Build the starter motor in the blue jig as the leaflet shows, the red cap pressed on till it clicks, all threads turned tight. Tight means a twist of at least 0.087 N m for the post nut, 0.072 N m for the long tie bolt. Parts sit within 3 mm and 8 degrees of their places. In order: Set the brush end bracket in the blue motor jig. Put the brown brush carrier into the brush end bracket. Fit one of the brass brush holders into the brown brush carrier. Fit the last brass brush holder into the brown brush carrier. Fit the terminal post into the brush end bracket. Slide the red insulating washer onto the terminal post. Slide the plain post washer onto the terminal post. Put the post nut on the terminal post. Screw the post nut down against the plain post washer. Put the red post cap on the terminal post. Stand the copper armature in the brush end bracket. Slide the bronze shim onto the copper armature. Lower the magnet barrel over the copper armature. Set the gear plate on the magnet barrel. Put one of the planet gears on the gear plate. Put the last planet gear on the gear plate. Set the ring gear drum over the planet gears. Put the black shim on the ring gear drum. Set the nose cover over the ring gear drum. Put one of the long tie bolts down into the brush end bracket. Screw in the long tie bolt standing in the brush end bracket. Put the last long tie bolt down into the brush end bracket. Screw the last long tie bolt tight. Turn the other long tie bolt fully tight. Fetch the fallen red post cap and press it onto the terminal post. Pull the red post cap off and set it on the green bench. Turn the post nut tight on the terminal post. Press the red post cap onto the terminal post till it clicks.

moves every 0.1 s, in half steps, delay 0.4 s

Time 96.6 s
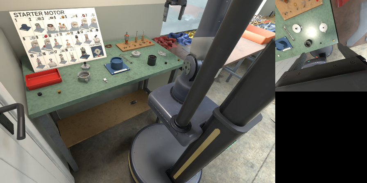C544 R552560475500600500585500553110e568487393

hold
R490498495
R475494490501500502500
R448488479504500502500
R419482467507502502500
R401478461507502502500
R393476458507500502500
R390476458507500502500
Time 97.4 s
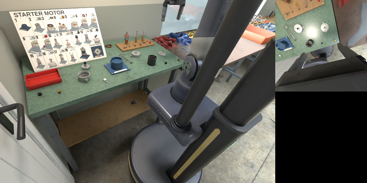C544 R548559473499600501585500553110e568487392

R390474458508500503500
R388474459508500503500
R387474457507500505500
R387476457507502505500
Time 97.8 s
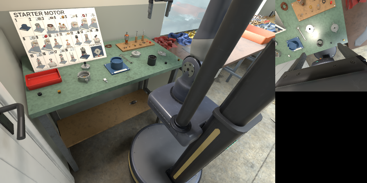C544 R526554465499600506585498552110e567486387

R388476456507504505500
R387476457507506505500
R387476457507508505500
R390476458507510505500
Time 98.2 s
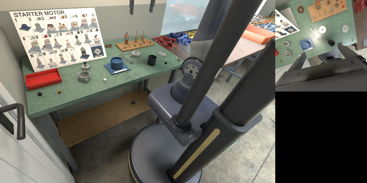C544 R502549455497599512586496551110e564486388

R390474458508512506500
R390474458507514508500
R388476456507518508500
R399480463507518508500
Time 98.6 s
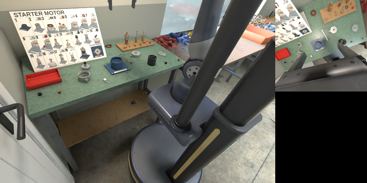C544 R477544446495598518588496546110e554488391

R416488469504516507500
R439496478502512506500
R468504490503508503500
R489502499
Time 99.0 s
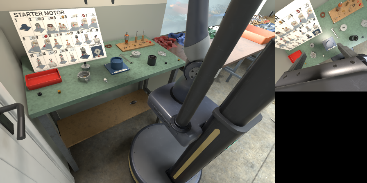C544 R453538436494597524594497535110e537493393

hold
hold
hold
hold
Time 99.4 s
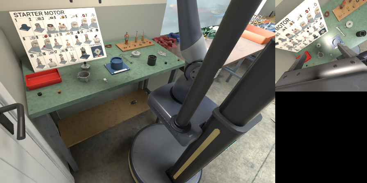C544 R441538432493596527596499527110e525499394

hold
hold
R506498500
hold
hold
R504498499
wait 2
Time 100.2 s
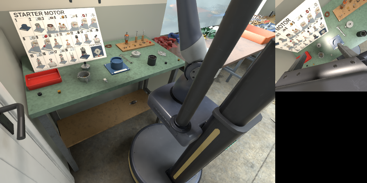C544 R441538432493596527596499528110e525499394

R500508497498502501500
R499522490496504501500
R497548479494506500500
R494574466493510501500
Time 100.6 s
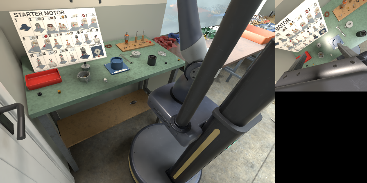C544 R441538432493596527596500528110e525499394

R490592458489514502500
R491600455487516500500
R491608452487518500500
R491606452487520500500
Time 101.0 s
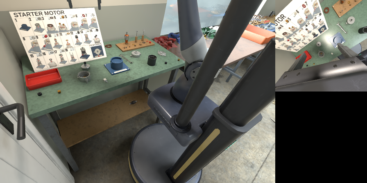C544 R440546429494597524597500524110e525499393

R492606454487522500500
R489606454487522500500
R490604451487522500500
R489604454487524500500
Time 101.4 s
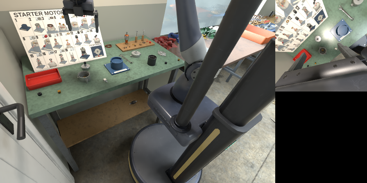C544 R438569419496599516599502511110e523500391

R490600458489524499500
R493588464490520498500
R496564474492514499500
R501540486496508501500
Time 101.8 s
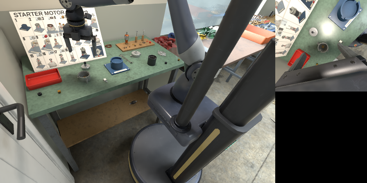C544 R435592408498600507600502493110e516504391

R502518496
hold
hold
hold
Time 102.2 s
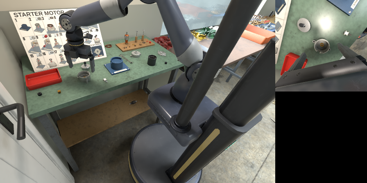C544 R434610401500600500598500479110e508511390

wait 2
R503500500500500500474
R506508500
R507518502500502500500
R507530502
R507538502500502500500
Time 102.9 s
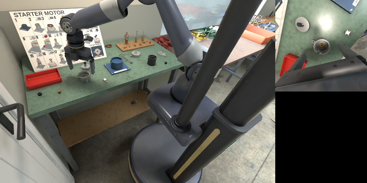C544 R434611401500600500598500479110e508512390

R504528502
R503514500
R503506500
hold
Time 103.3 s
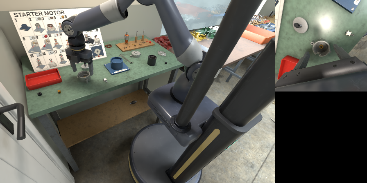C544 R434615401500600500598500478084e507513391

hold
R503498500500500500472
hold
hold
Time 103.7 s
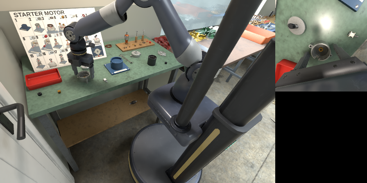C544 R435620402500600500597500478084e505514391

hold
hold
R502498499
hold
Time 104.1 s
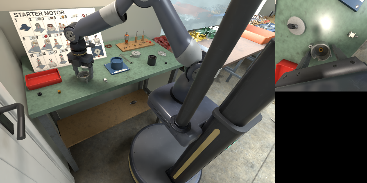C544 R435620402500600500597500478069e505514391

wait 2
R503490500
R504482502500498500500
R513468510500486500500
R527460522500470500500
R544456536500448500500
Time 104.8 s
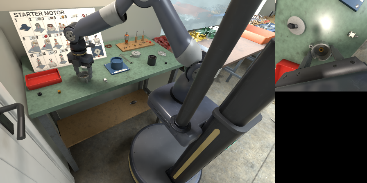C544 R435620402500600500597500478063e505514391

R559456547500430500500
R567458553500422500500
R569458556499418498500
R569460556499418498500
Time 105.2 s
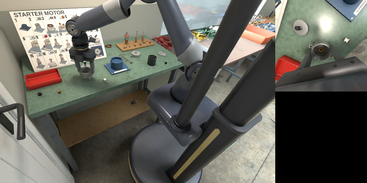C544 R439613405500600500600500494063e509511391

R571462558500418500500
R572466559502418499500
R572474559502420499500
R566490552502432499500
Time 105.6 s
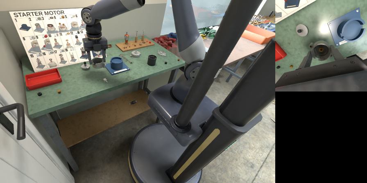C544 R453604417500600499586500551063e521502395

R556502544500444500500
R538508528500462500500
R520508514500480500500
hold
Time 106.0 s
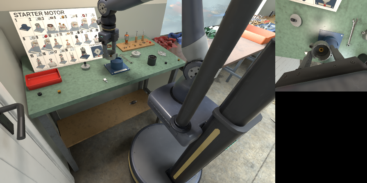C544 R468598429500600500543500590063e532496398

R501500502
hold
hold
hold
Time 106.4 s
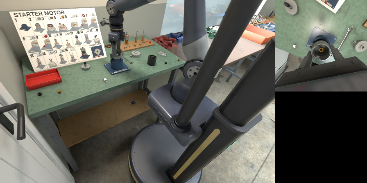C544 R474600435500600500520500598063e536495400

hold
hold
R502498499
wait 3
R502506499
R500514497
R500518497
R503516497
R503510497
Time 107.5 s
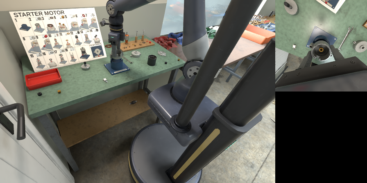C544 R474600435500600500520500598063e536495400

hold
R503498500
hold
hold
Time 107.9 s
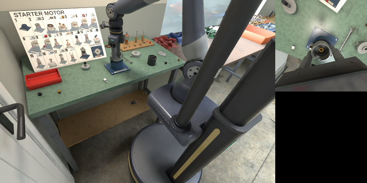C544 R474604434500600500520500598063e534496401

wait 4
R501498502502500499500
R503498503
hold
hold
hold
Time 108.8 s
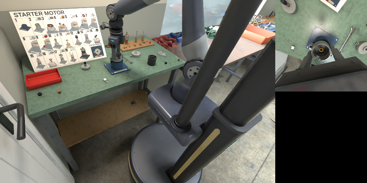C544 R474604434500600500520500598063e534496401

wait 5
R503500500
R503502500498500501500
R503506500
R503508500
R502512499
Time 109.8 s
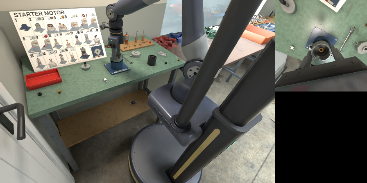C544 R474604435501600500520500598063e534496401

R502516499
R502512499
R503506500
hold
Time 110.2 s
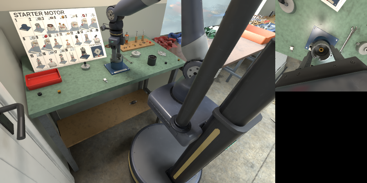C544 R474606435500600500520500598063e533497402

hold
R503500500
R503500500500500500510
hold
hold
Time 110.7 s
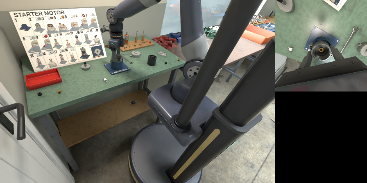C544 R474608435500600500520500598063e532497402

hold
R502496499
R502492499
R503486500
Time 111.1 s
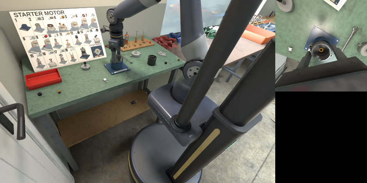C544 R474609435500600500520500598073e532497402

R503470500
R501458502
R502462499
R503472500
R503484500
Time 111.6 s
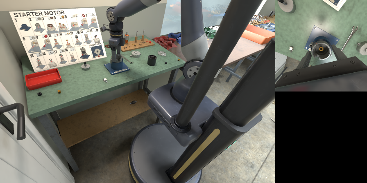C544 R474606434500600500520500598073e533497402

hold
R502498499
hold
hold
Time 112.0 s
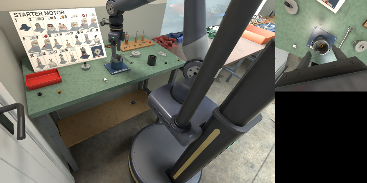C544 R474599435500600500520500598073e536495400

hold
R496500517500494500460
R490500538500488500460
R481500567500478500460
R472498590500468500462
R466500605500460500500
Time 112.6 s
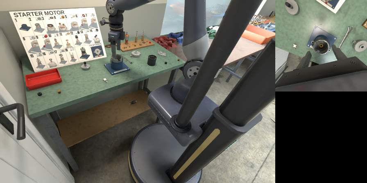C544 R474599435500600500519500598073e537495400

R465502609500456500500
R466506611500456500500
R466514611501454502500
R465526607501452502500
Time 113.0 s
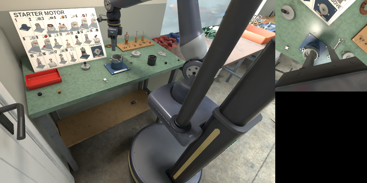C544 R469599451500600499500501600041e531499407

R467532602501454502500
R470534594501456502500
R474532586501460502500
R477526572501466502500
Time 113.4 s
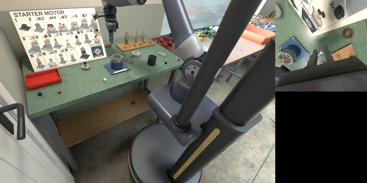C544 R460602475500600499466501594026e522512422

R480522559501470502500
R485520544501478502500
R490520535501484502500
R494516521500490500500
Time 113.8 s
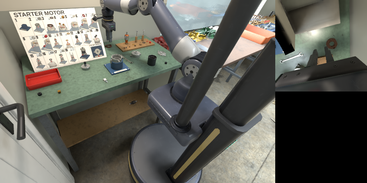C544 R454609495500600499438501579026e514532436

R498512507500496500500
R500506500
hold
hold
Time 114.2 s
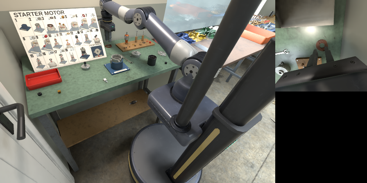C544 R450614504500600499427501568026e510551444

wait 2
R500504497500498500500
R499512496500496500500
R498524494500494500500
R496530493501494502500
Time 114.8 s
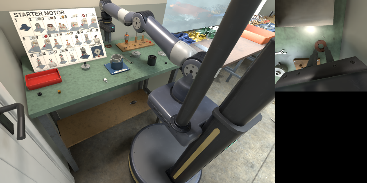C544 R450615505500600499426501567026e509556445

R498530494501496502500
R500522497
R502514499
R503508497
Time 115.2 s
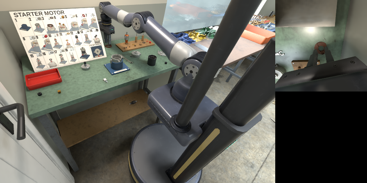C544 R449620504500600499424501565026e509556444

hold
hold
R502504499500500500484
hold
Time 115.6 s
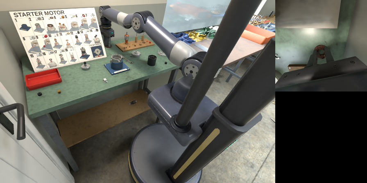C544 R449624504500600500423500564026e508556444

hold
hold
hold
hold
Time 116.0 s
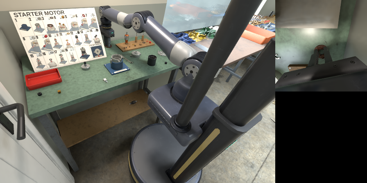C544 R449624503500600500423500564016e508556444

R503498500
R503490497
R506476492500510500500
R511464482500526500500
R518466472500546500500
R524470461500562500500
R529472451500576500500
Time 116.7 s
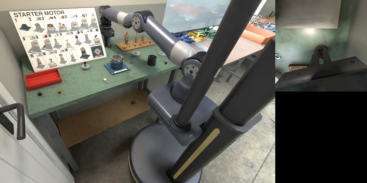C544 R449623503500600500424500565015e508555444

R532472446500586500500
R534470442500594500500
R534470439500598500500
R536470437498598501500
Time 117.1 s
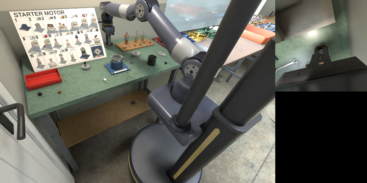C544 R453616496500600500454500589015e511540439

R537470439497596500500
R536468440499596498500
R533470440500594500500
R534470439500596500500
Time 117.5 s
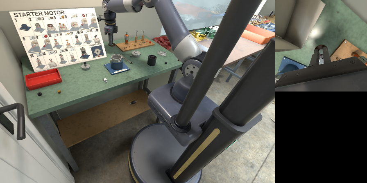C544 R460610484500600500522500598015e517523431

R536472440500596500500
R532474439500594500500
R527478437498594501500
R519486433498590501500
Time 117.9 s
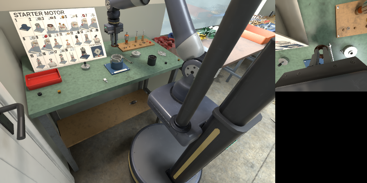C544 R467604471500600500581500559015e524510421

R512492431500586500500
R510496428499586498500
R510500428500586500500
R508504435500576500500
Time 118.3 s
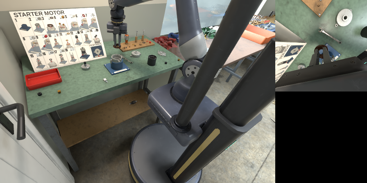C544 R473599457500600500600500492015e532501412

R505506448498560501500
R504510468498540501500
R504510483500520500500
R502506496500508500500
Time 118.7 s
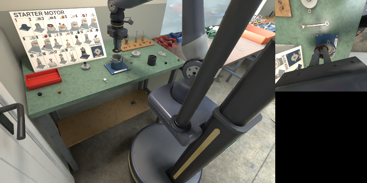C544 R475599442500600500575500434015e536496403

hold
hold
hold
hold
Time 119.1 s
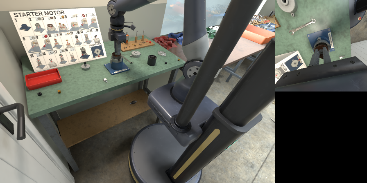C544 R476601435500600500556500417015e537495400

R503504500497500505500
R504510499492500512500
R504514499489500515500
R503512500490500513500
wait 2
